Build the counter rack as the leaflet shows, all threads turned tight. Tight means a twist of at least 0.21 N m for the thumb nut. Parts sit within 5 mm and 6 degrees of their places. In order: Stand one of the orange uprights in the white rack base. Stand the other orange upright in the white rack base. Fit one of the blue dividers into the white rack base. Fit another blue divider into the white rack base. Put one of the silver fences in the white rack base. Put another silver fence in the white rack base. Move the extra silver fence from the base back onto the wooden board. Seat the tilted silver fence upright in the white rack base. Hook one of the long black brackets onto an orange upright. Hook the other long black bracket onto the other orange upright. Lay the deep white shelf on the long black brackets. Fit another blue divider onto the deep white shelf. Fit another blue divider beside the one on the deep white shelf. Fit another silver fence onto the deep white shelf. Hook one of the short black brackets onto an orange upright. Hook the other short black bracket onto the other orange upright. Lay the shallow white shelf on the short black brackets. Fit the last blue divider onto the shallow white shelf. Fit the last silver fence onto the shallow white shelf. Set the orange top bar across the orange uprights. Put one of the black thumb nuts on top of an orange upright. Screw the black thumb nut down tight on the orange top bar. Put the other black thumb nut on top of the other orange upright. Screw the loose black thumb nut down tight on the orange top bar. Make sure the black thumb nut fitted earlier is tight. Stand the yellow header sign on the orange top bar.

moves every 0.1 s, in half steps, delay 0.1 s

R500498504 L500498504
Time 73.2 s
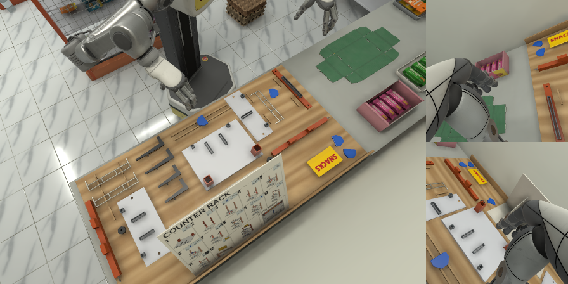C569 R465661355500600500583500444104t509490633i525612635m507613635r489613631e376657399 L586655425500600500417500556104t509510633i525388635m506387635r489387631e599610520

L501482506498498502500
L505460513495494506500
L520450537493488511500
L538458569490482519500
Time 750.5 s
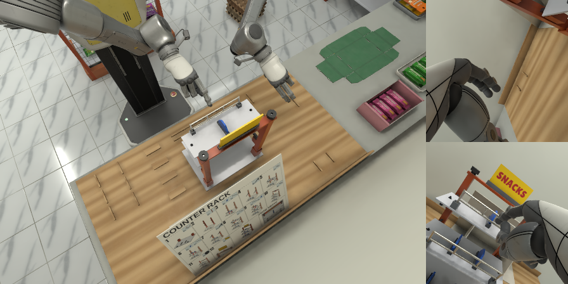C569 R481662351523590462547456424000t527586601i531618631m505543570r490540564e413567342 L561682371558581498470524593081t511498634i526401635m507401636r490457571e539639483

R503498494
R507498489
R508498487
R505498489
R503498490
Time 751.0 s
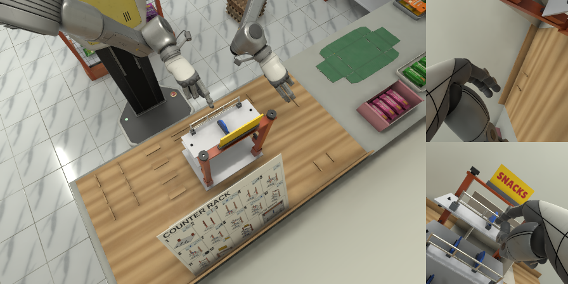C569 R482661349523590462547456424000t527586601i531618631m505543570r490540564e412567341 L561682371558581498470524593081t511498634i526401635m507401636r490457571e539639483

R501498494
R500498496
R500498496
R500498496
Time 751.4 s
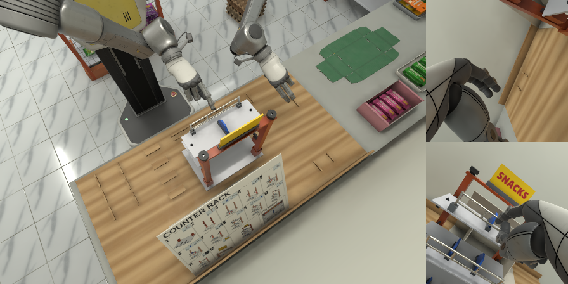C569 R483661347523590462547456424000t527586601i531618631m505543570r490540564e412568341 L561682371558581498470524593081t511498634i526401635m507401636r490457571e539639483

R498498496
R498500496
R500500496
R500498496
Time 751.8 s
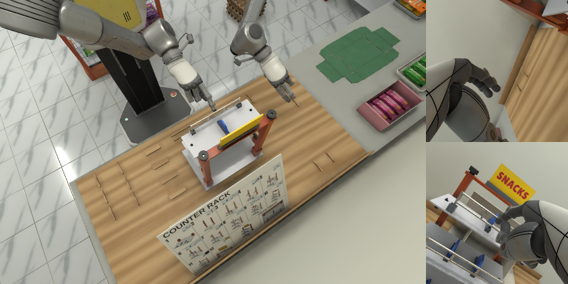C569 R484662346523590462547456424000t527586601i531618631m505543570r490540564e411568340 L561682371558581498470524593081t511498634i526401635m507401636r490457571e539639483

R500498496
R498498498
hold
R496496504
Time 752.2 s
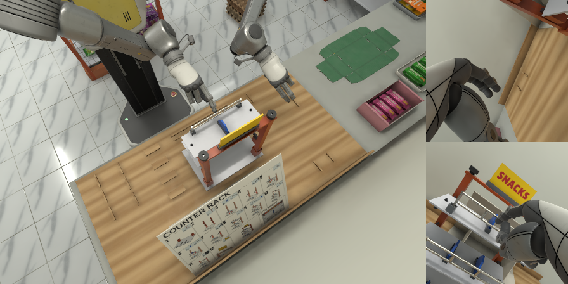C569 R485662345523590462548456424000t527586601i531618631m505543570r490540564e411568340 L561682371558581498470524593081t511498634i526401635m507401636r490457571e539639483

R496492504
R496480502e495486507
R498470498
R508476481
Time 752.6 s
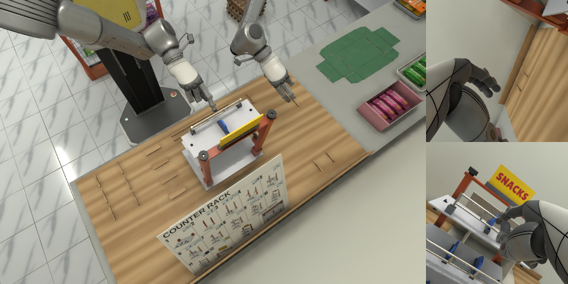C569 R484660345523590462547456424000t527586601i531618631m505543570r490540564e411567340 L561682371558581498470524593081t511498634i526401635m507401636r490457571e539639483

R518490466
R515508472
R506518487
R498516500e510512501
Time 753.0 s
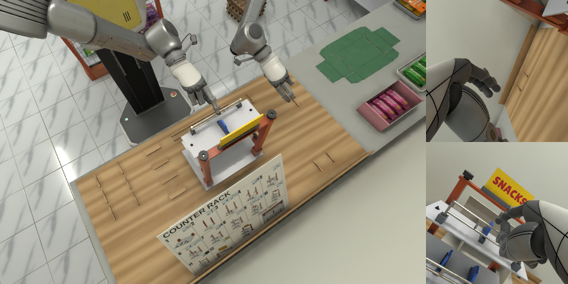C569 R488658340523590462547456424000t527586601i531618631m505543570r490540564e409567338 L561682371558581498470524593081t511498634i526401635m507401636r490457571e539639483

R495504506
R495498507
R493498505
R494498503
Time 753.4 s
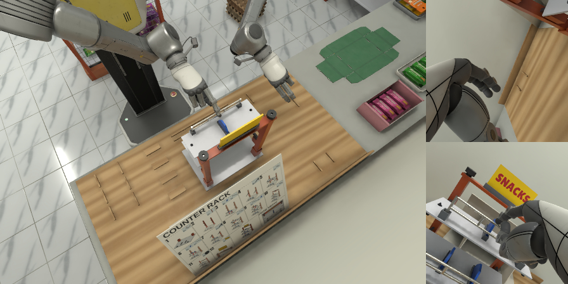C569 R488660341523590462548456424000t527586601i531618631m505543570r490540564e410568339 L561682371558581498470524593081t511498634i526401635m507401636r490457571e539639483

R494498503
R495498506
R495498506
R496498504
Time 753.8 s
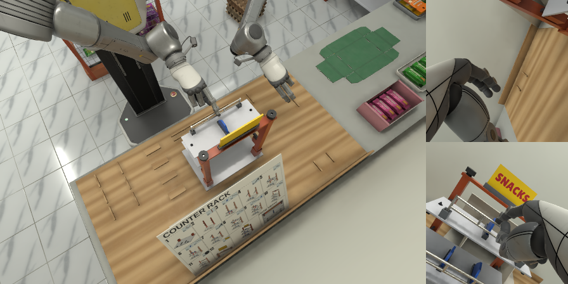C569 R487660341523590462547456424000t527586601i531618631m505543570r490540564e410568339 L561682371558581498470524593081t511498634i526401635m507401636r490457571e539639483

R496496502
R498484498
R498472498
R489472511
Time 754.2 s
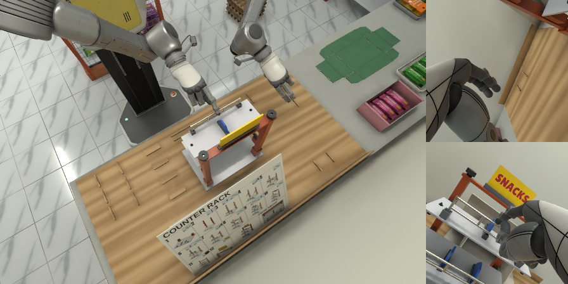C569 R487659342523590462548456424000t527586601i531618631m505543570r490540564e409567339 L561682371558581498470524593081t511498634i526401635m507401636r490457571e539639483

R478482530e500482514
R478490534
R480496530
R478500530
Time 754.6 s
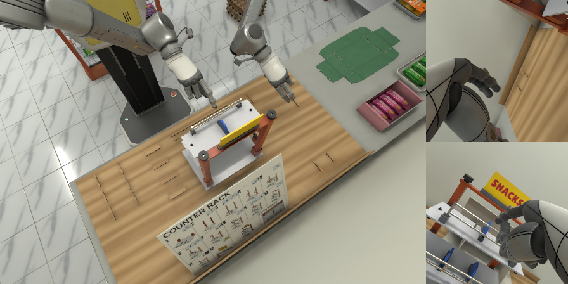C569 R484655346524590462547455424000t527586601i531618631m505543570r490540564e408563341 L561682371558581498470524593081t511498634i526401635m507401636r490457571e539639483

R474502533
R471518543e522508519
R468538547e536522522
R476564535e545552509
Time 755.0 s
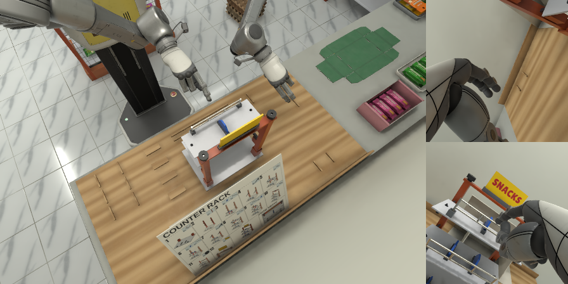C569 R480657353524590462547456424000t527586601i531618631m505543570r490540564e411563344 L561682371558581498470524593081t511498634i526401635m507401636r490457571e539639483

R486584519e541596475
R495592506e530628451
R498590498e522618462
R498576496
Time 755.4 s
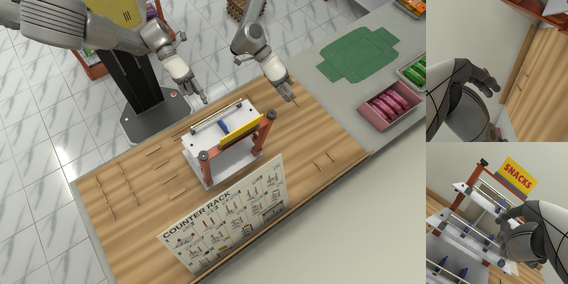C569 R477673358523590462548456424000t527586601i531618631m505543570r490540564e419581340 L561682371558581498470524593081t511498634i526401635m507401636r490457571e539639483

R500558496e511566489
R505534491e498550482
R508516485e490534479
R506504487e490518483
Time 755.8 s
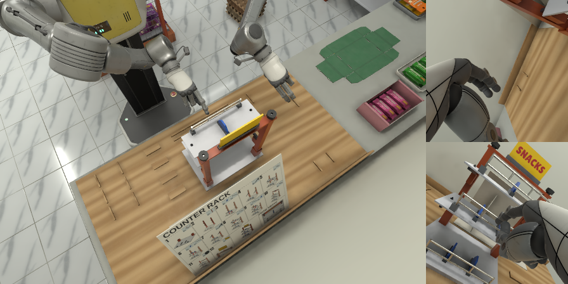C569 R478686357523590462547456424000t527586601i531618631m505543570r490540564e421596337 L561682371558581498470524593081t511498634i526401635m507401636r490457571e539639483

Re496506496
hold
hold
hold
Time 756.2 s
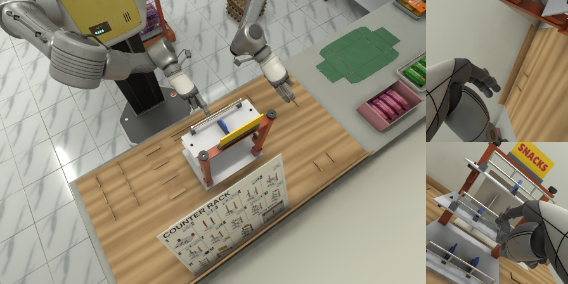C569 R479687355523590462547456424000t527586601i531618631m505543570r490540564e420598335 L561682371558581498470524593081t511498634i526401635m507401636r490457571e539639483

hold
R498500496
R501500494
R501498494
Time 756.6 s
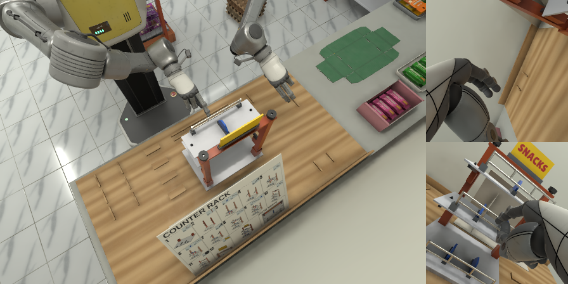C569 R479687355523590462547456424000t527586601i531618631m505543570r490540564e420598335 L561682371558581498470524593081t511498634i526401635m507401636r490457571e539639483

R500498496
R500498496e495508491
R500498496e493516489
R500498496e491520487
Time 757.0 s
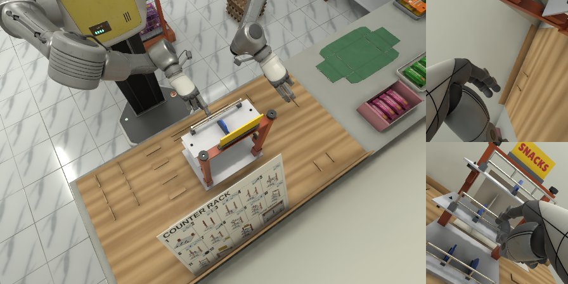C569 R480687354523590462548456424000t527586601i531618631m505543570r490540564e419598334 L561682371558581498470524593081t511498634i526401635m507401636r490457571e539639483

R500498496e491520487
R498498496e491514487
R498498496e496506496
hold
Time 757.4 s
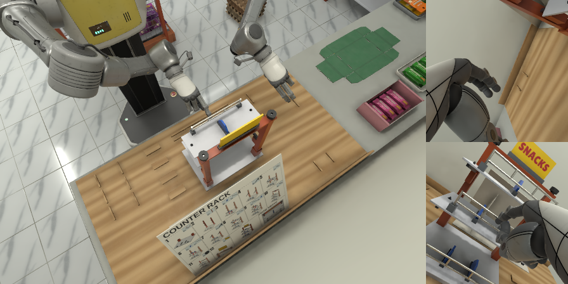C569 R480687353523590462548456424000t527586601i531618631m505543570r490540564e417601331 L561682371558581498470524593081t511498634i526401635m507401636r490457571e539639483

R498498500
hold
hold
R498498498
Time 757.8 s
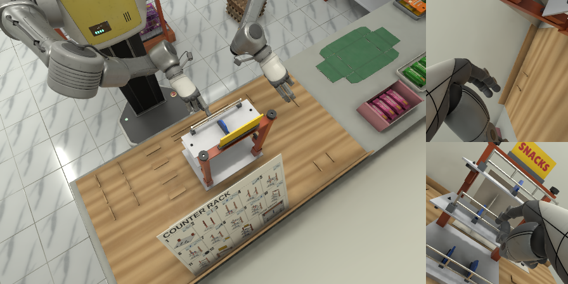C569 R480687352523590462547456424000t527586601i531618631m505543570r490540564e417601331 L561682371558581498470524593081t511498634i526401635m507401636r490457571e539639483

R500498496
hold
hold
R496498502
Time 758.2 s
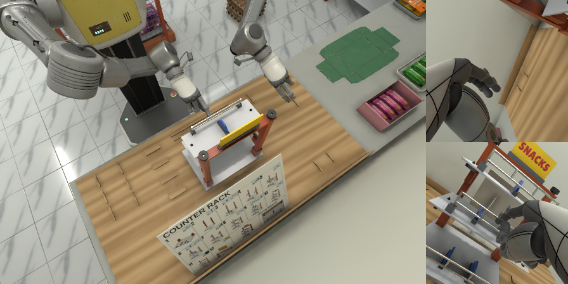C569 R481687352523590462547456424000t527586601i531618631m505543570r490540564e417601331 L561682371558581498470524593081t511498634i526401635m507401636r490457571e539639483

R496498504
R495496506
R496494504
R496482502
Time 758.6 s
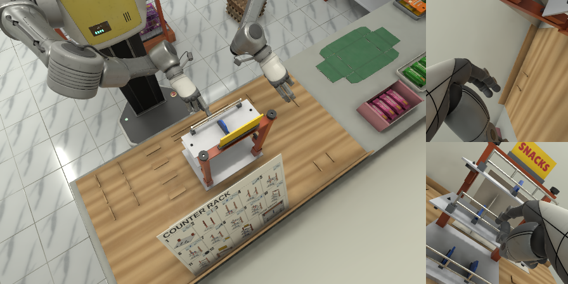C569 R481687352523590462547456424000t527586601i531618631m505543570r490540564e417601331 L561682371558581498470524593081t511498634i526401635m507401636r490457571e539639483

R500470496
R510474479
R520490466e489486491
R516508470e496500496
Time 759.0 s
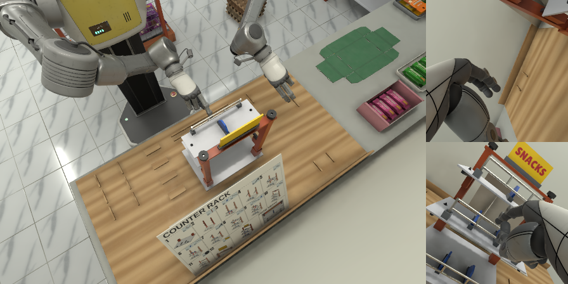C569 R482682350523590462548456424000t527586601i531618631m505543570r490540564e415598330 L561682371558581498470524593081t511498634i526401635m507401636r490457571e539639483

R506518485
R498516500
hold
R495498506
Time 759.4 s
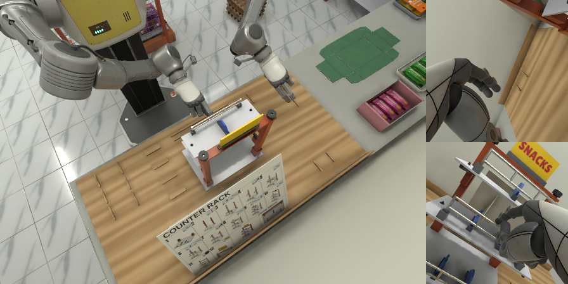C569 R484685346523590462548456424000t527586601i531618631m505543570r490540564e415600329 L561682371558581498470524593081t511498634i526401635m507401636r490457571e539639483

R493498505
R493498505
R495498506
R495498506
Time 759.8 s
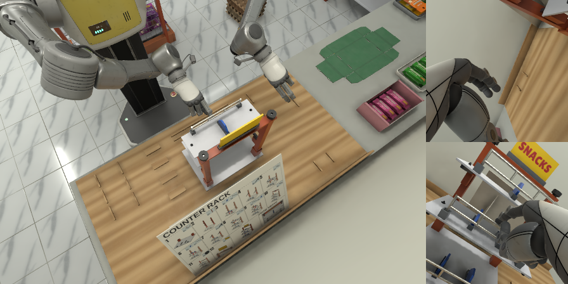C569 R484685347523590462547456424000t527586601i531618631m505543570r490540564e415600329 L561682371558581498470524593081t511498634i526401635m507401636r490457571e539639483

R493498505
R493498505
hold
R496498504
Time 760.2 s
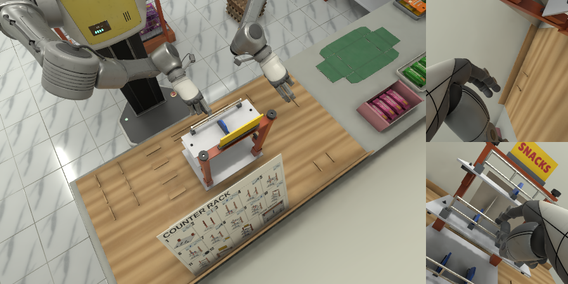C569 R483685348523590462547456424000t527586601i531618631m505543570r490540564e415600329 L561682371558581498470524593081t511498634i526401635m507401636r490457571e539639483

hold
hold
hold
R496500502
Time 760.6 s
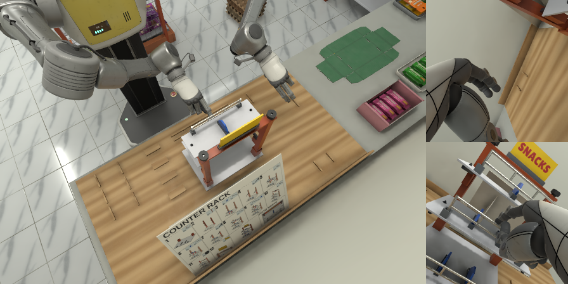C569 R483685349523590462547456424000t527586601i531618631m505543570r490540564e416600330 L561682371558581498470524593081t511498634i526401635m507401636r490457571e539639483

R496500504
R496498504
R496494502
R498482498
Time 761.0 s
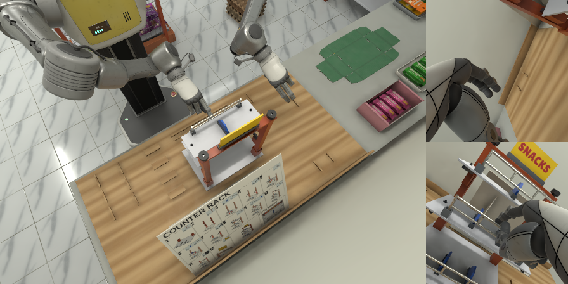C569 R483685349523590462547456424000t527586601i531618631m505543570r490540564e416600330 L561682371558581498470524593081t511498634i526401635m507401636r490457571e539639483

R498470498e496476504
R488466515
R478464532
R481454528
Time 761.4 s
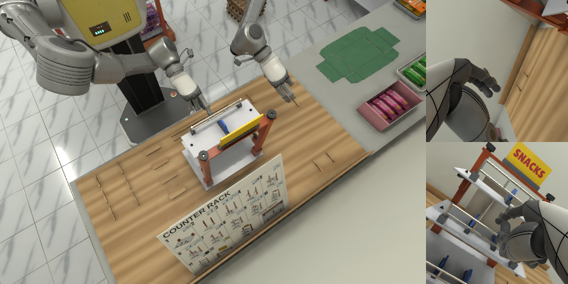C569 R481680351523590462547456424000t527586601i531618631m505543570r490540564e415596330 L561682371558581498470524593081t511498634i526401635m507401636r490457571e539639483

R488444515e492462503
R496440500e484452500
R501438490
R506440485
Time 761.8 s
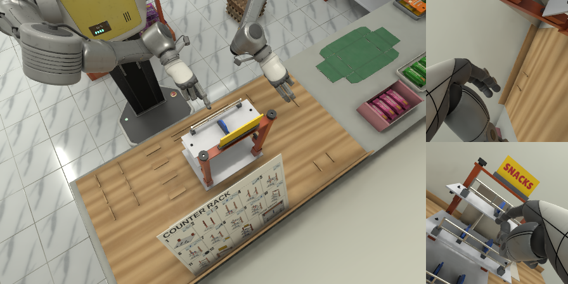C569 R480670353524590462547456424000t527586601i531618631m505543570r490540564e413589330 L561682371558581498470524593081t511498634i526401635m507401636r490457571e539639483

R513444477
R518454466e477470493
R523464460e479478492
R525484457e485494490
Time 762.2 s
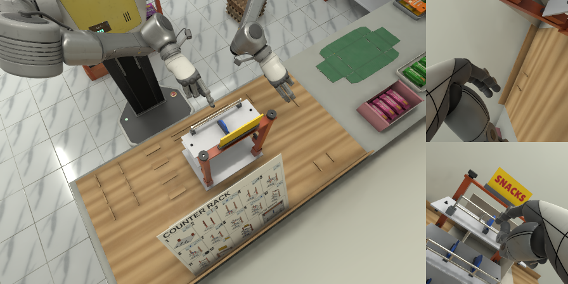C569 R483658347523590462548456424000t527586601i531618631m505543570r490540564e407581329 L561682371558581498470524593081t511498634i526401635m507401636r490457571e539639483

R523502460
R513514473
R503518490
R496512502
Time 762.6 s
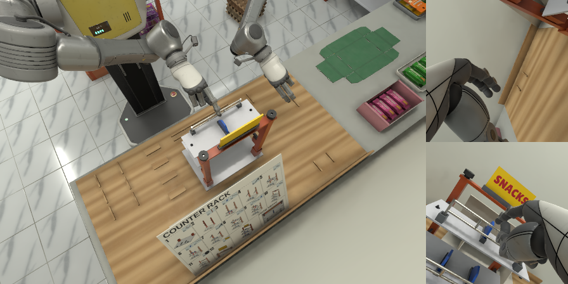C569 R488658340523590462548456424000t527586601i531618631m505543570r490540564e405581327 L561682371558581498470524593081t511498634i526401635m507401636r490457571e539639483

R493504505
R493498507
R493498505
R493498505
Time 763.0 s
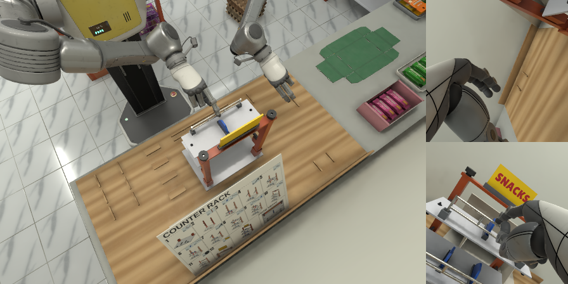C569 R487660341523590462547456424000t527586601i531618631m505543570r490540564e406583327 L561682371558581498470524593081t511498634i526401635m507401636r490457571e539639483

hold
R495498506
R493498507
R493498507
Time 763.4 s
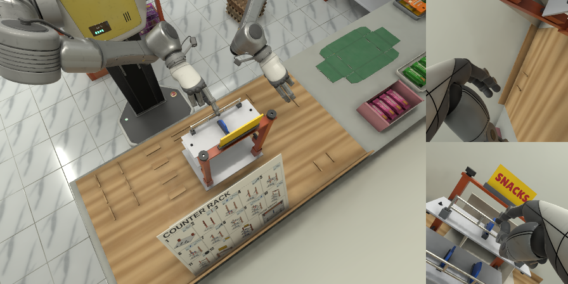C569 R487660342523590462547456424000t527586601i531618631m505543570r490540564e406583327 L561682371558581498470524593081t511498634i526401635m507401636r490457571e539639483

R495498506
R496498504
hold
hold
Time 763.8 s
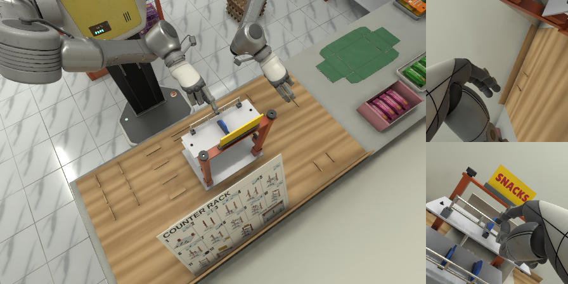C569 R486660343523590462548456424000t527586601i531618631m505543570r490540564e406583327 L561682371558581498470524593081t511498634i526401635m507401636r490457571e539639483

hold
R498498498
hold
R498496498
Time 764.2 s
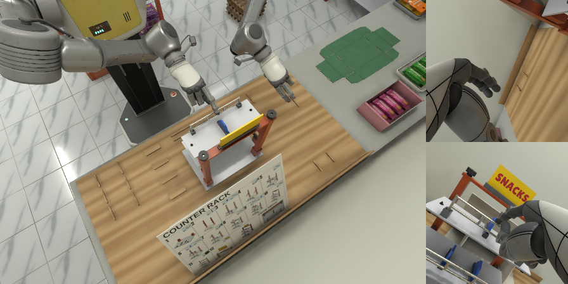C569 R486660342523590462547456424000t527586601i531618631m505543570r490540564e406583327 L561682371558581498470524593081t511498634i526401635m507401636r490457571e539639483

R498496498
R500496498
R498494498
R496480502e496484504
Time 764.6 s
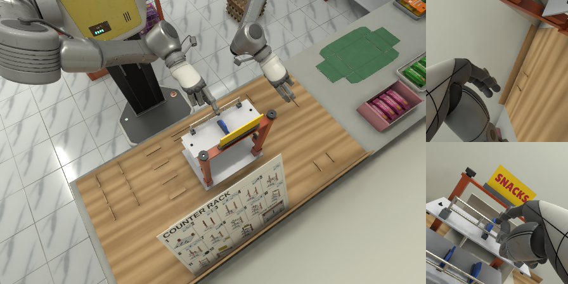C569 R487660342523590462547456424000t527586601i531618631m505543570r490540564e406583327 L561682371558581498470524593081t511498634i526401635m507401636r490457571e539639483

R493468507e495474507
R481478528e501482508
R468498547e513498512
R466526548e525518513
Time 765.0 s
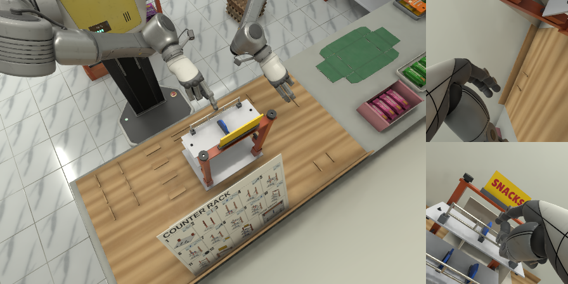C569 R484656345524590462548456424000t527586601i531618631m505543570r490540564e405579328 L561682371558581498470524593081t511498634i526401635m507401636r490457571e539639483

R471548541e531536510
R478562532e535548510
R483568524e533552508
R486570519e531554510
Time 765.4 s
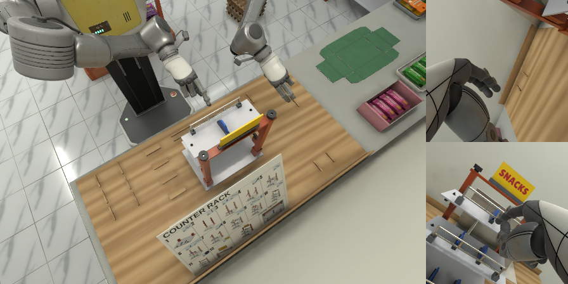C569 R480666353524590462547455424000t527586601i531618631m505543570r490540564e411585330 L561682371558581498470524593081t511498634i526401635m507401636r490457571e539639483

R488570515
R493566507
R498560502
R501546494e511532505
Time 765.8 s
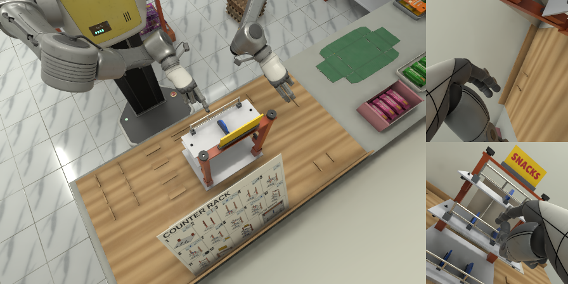C569 R478681356523590462547456424000t527586601i531618631m505543570r490540564e417596332 L561682371558581498470524593081t511498634i526401635m507401636r490457571e539639483

R503530490e506518503
R501512492
hold
hold
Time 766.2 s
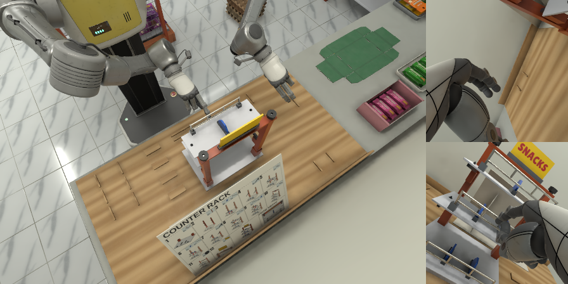C569 R479687354523590462547456424000t527586601i531618631m505543570r490540564e418601332 L561682371558581498470524593081t511498634i526401635m507401636r490457571e539639483

hold
R500498500
R502498496
R500498496
R500498496
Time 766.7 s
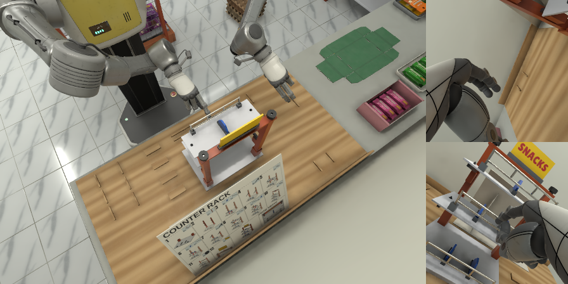C569 R479687354523590462547456424000t527586601i531618631m505543570r490540564e418601332 L561682371558581498470524593081t511498634i526401635m507401636r490457571e539639483

R500498496
R501498494
R501498494
R500498496
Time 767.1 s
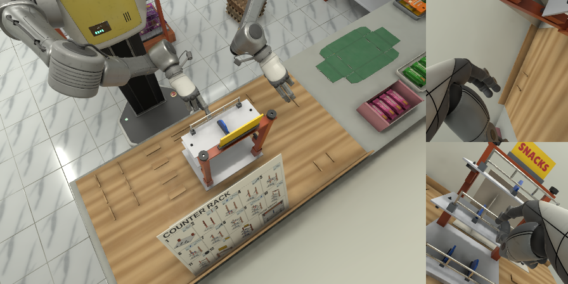C569 R480687353523590462547456424000t527586601i531618631m505543570r490540564e417601331 L561682371558581498470524593081t511498634i526401635m507401636r490457571e539639483

R500498496
R500498496
hold
hold
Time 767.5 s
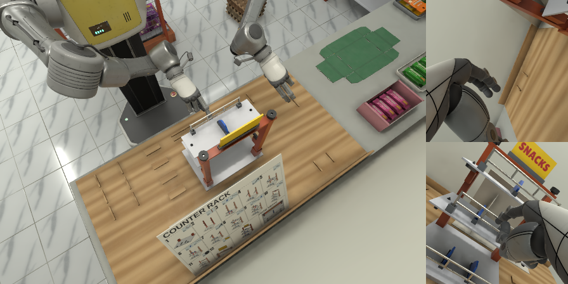C569 R481687352523590462547456424000t527586601i531618631m505543570r490540564e417601331 L561682371558581498470524593081t511498634i526401635m507401636r490457571e539639483

hold
R496498502
R496498504
R495496506
R496494504
